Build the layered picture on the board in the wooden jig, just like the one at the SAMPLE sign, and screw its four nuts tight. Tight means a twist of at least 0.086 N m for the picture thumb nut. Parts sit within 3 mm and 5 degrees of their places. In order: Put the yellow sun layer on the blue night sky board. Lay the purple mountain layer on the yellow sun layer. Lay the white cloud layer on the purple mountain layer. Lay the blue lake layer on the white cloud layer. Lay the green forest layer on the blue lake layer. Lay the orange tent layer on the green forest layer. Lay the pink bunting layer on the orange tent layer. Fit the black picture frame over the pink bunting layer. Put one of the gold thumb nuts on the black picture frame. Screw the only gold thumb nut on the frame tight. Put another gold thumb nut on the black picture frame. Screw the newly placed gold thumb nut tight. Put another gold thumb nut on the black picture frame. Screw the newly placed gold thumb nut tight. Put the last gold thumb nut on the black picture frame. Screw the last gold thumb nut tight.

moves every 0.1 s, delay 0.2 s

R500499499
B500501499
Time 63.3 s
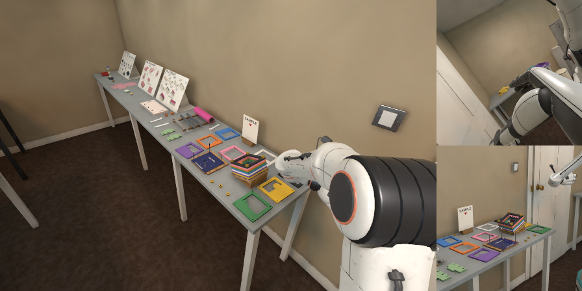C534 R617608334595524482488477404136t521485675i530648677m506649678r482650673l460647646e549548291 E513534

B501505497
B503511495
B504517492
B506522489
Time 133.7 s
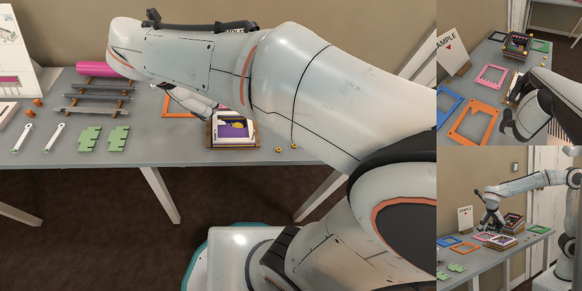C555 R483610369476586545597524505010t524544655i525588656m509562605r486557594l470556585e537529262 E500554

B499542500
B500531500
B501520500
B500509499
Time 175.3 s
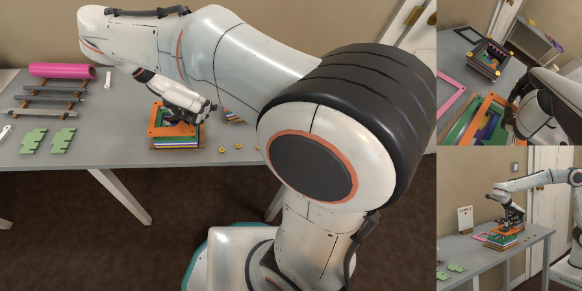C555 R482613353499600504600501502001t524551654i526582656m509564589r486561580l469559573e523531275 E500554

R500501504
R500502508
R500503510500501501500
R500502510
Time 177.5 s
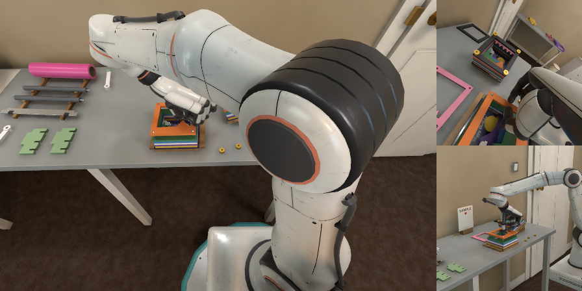C555 R482620358499600503600501501001t524551654i526582656m509564589r486561580l469559573e520533279 E500554

R501510499500500500500t501508496i501492497
Rt500503499i500497499
Rt500499500i500501500
R501499499t500498500
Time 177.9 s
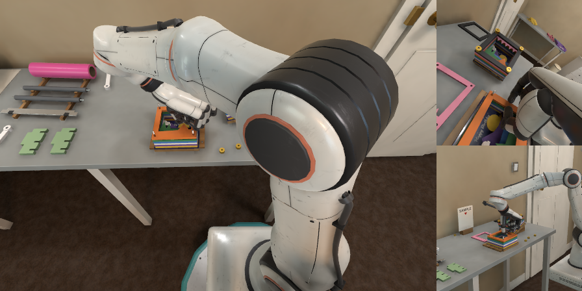C555 R482624358499600504600501501001t524551655i526582656m509564589r486561580l469559573e519533280 E500554

Rt500498500i500502500
Rt500498500i500502500
hold
Rm500499504r500499502l500499502
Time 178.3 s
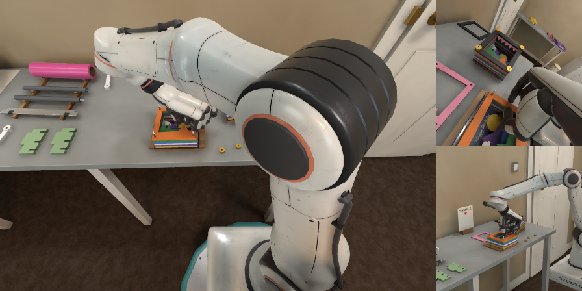C555 R482624358499600504600501501005t524548655i525585656m509564589r486561580l469559573e520533280 E500554

Rt500499500i500501500m500498509r500500505l500498505
Rm500498510r500498505
Rm500500509r500495506l501498507
Rm500500507r500497506l501499506
Rm500500503r500498505l501499506
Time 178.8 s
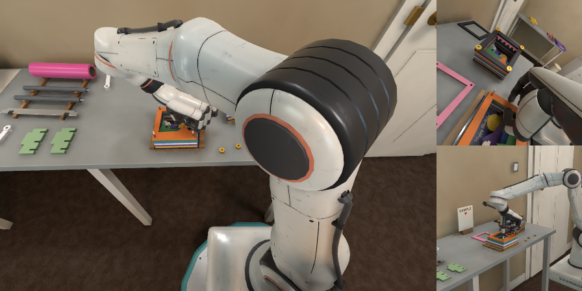C555 R482624358499600504600501501005t524547655i525586656m509561599r486559585l469557577e520533280 E500554

R501498500t500498500i499502500m500500503r500500503l501500503
R501491500r500500503
R501481501500499500500
R500472505500496500500r500501502
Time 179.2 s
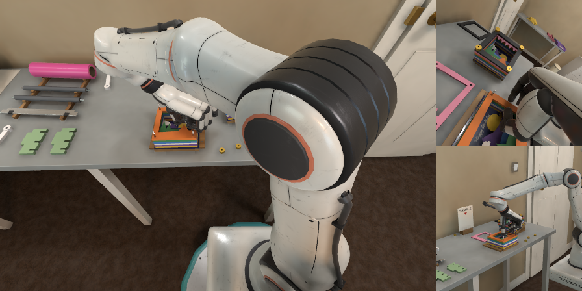C555 R482623358499600504600501501008t524546655i525588657m509562605r486556592l470556584e520533279 E500554

R499469511500491500500
R497479519500484500500
R495494526500479499500
R495503530500476499500
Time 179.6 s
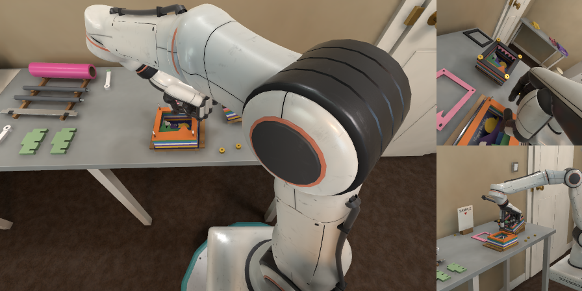C555 R481612362499600503599501511009t524545655i525588657m509562605r486557594l470556584e521532278 E500554

R495505531500476500500
R495505530501476501500
R495506530501476500500
R495505529501476500500
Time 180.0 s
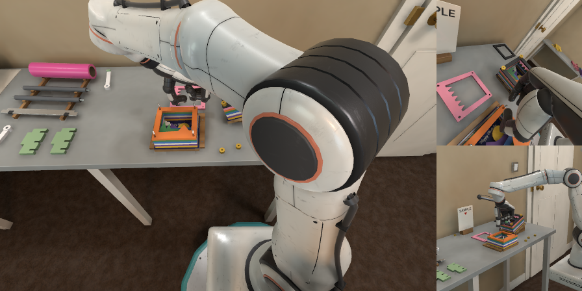C555 R479614377499600501587500550009t524545655i525588657m509562605r486557594l470556584e521533280 E500554

R495505527501478501500
R497504521502483501500
R498503517502487501500
R497503518502485501500
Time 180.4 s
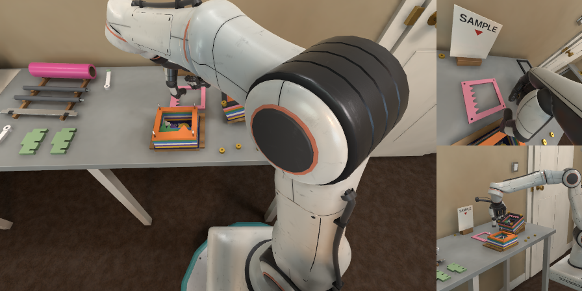C555 R477616388500600500568501573009t524545655i525588657m509562605r486557594l470556584e522533281 E500554

R496504522501482501500
R496505525501479501500
R495505529501477500500
R495505530501476500500
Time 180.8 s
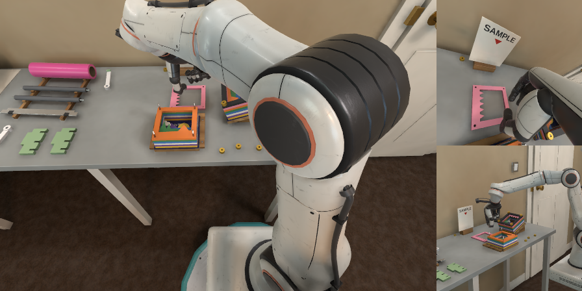C555 R475618398500600500544501590009t524545655i525588657m509562605r486557594l470556584e523533283 E500554

R495507529501477501500
R496512528502478502500
R497518525502480501500
R499519516502488501500
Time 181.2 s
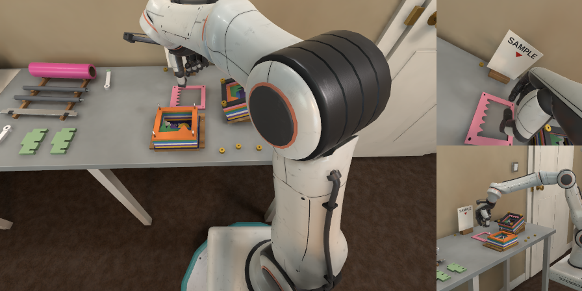C555 R472622411501600499510501600009t524545655i525588657m509562605r486557594l470556584e522536290 E500554

R500516506502495502500
R501509500
R501503499
hold
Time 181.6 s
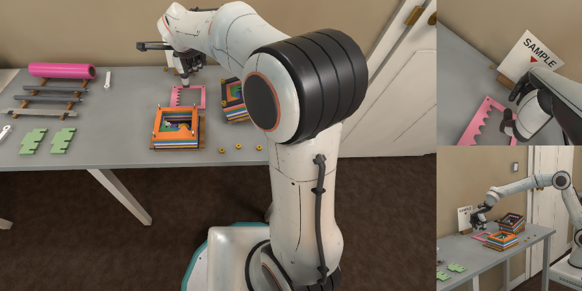C555 R471629416501600500498500600009t524545655i525588657m509562605r486557594l470556584e522537294 E500554

hold
R501507501
R502514502
R502517502
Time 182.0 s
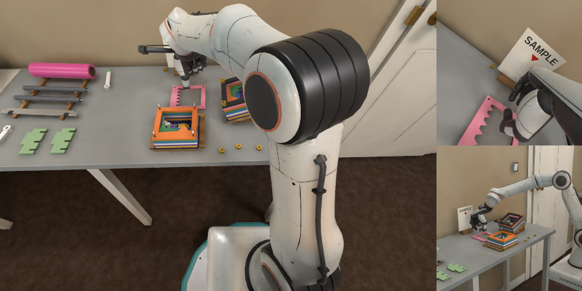C555 R471629416500600501498499600009t524545655i525588657m509562605r486557594l470556584e522537294 E500554

R501514501500501500500
R501512499
R501509499
R501503499
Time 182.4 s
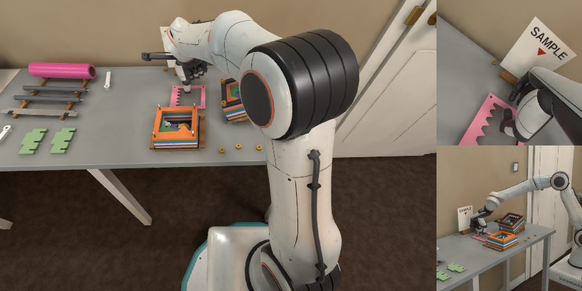C555 R472637417500600500499500600009t524545655i525588657m509562605r486557594l470556584e521539297 E500554

hold
Ri500501501
hold
Rt500503500i500499501
Rt500505500i500496501
hold
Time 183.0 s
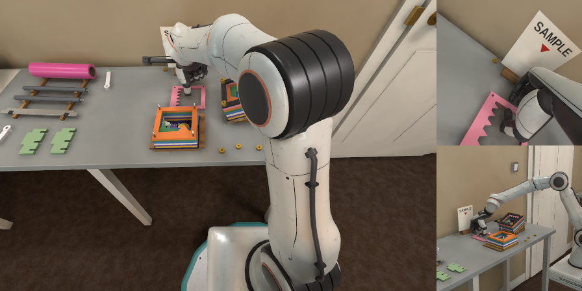C555 R472638417500600501499499600008t524545654i525588656m509562605r486557594l470556584e521539297 E500554

Rt500503500i500496501
Rt500502500i500496501
Rt500500499i500499500
Rt501504497i501495497m500500496r500500497l500500498
Rt502509495i502492495m500499495r500500496l501500496
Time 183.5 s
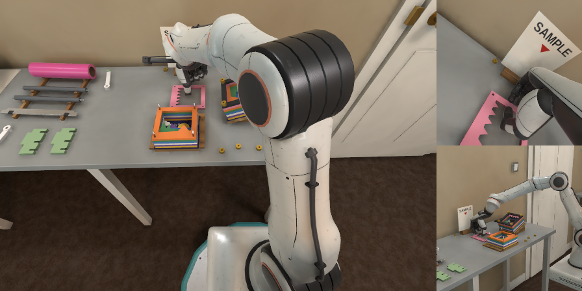C555 R471638417500600501499499600002t524550655i525583656m509562605r486557594l470556584e521539297 E500554

Rt502510496i502491496m500500495r500500496
R501495499t501510496i501490496m500500495r500500496l501501496
R501487499m500500495r500500496l501501496
R501476499t501511496i502490496m500500496r500501496
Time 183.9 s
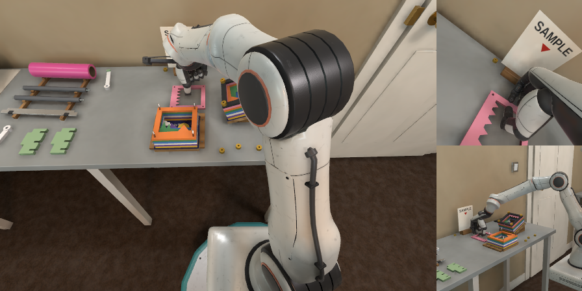C555 R472638417500600500499500600000t525550654i526582655m509561600r486557589l470556580e521539297 E500554

R501468497500502500500t501511495m500500496r500501496l500501497
R503464493500511500500m500500496r499501496l500501497
R505464488500520501500m500500496r499501496l500501497
R507468485500524501500
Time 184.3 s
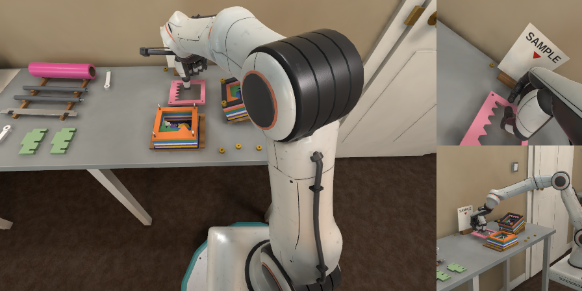C555 R472628416500600500502500600000t524551654i526582656m509562594r486558584l470558576e522537293 E500554

R507473484499525500500i501490495m500502498r500502498l500501498
R507477482499525499500
R506480478499525499500
R507484472499525499500m500501499r499502499
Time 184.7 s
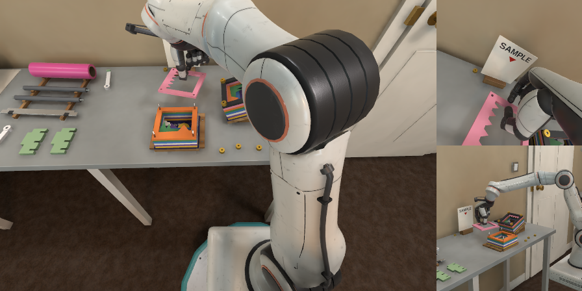C555 R475613409498600501542500591001t524550654i526582656m509563590r486559580l469559573e521535289 E500554

R507489466499525499500
R507494459499525500500
R507498453499525500500
R508499450498526499500
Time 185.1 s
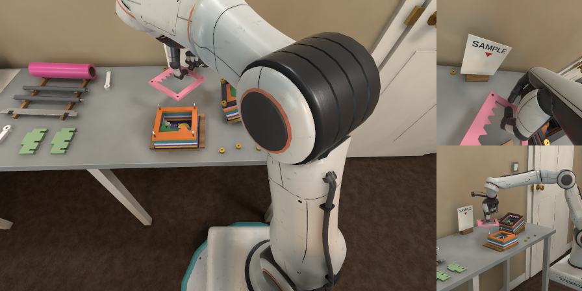C555 R477608395498600503573500568001t524550654i526582656m509564589r485561580l469559572e520534285 E500554

R508499449498526499500
R507500450498525499500
R508501450498525499500
R507501451498525499500
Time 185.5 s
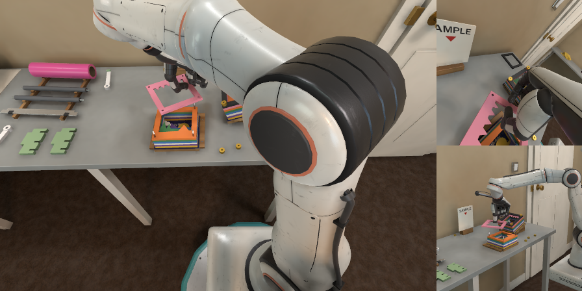C555 R480608376498600504592500540001t524550654i526582656m509564589r485561580l469559572e522532278 E500554

R507503455498523499500
R505509470498515500500
R503514486497507500500
R502511495497503499500
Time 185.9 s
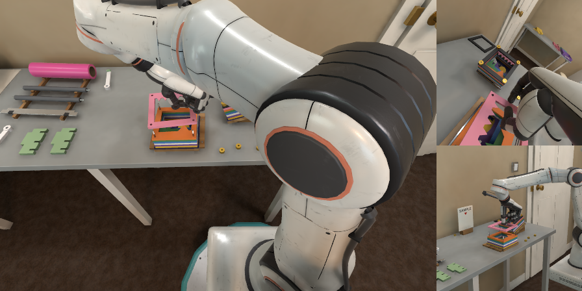C555 R482610355499600505600501505001t524550654i526582656m509564589r485561580l469559572e524531275 E500554

hold
hold
hold
R500501504
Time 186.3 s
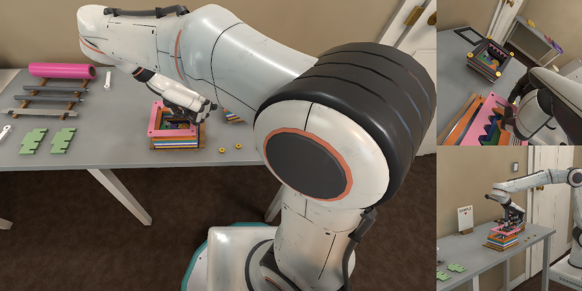C555 R483613354500600503600500502001t524550654i526582656m509564589r485561580l469559572e523531276 E500554

R499502508
R499503510
R500503510500501500500
R500504507
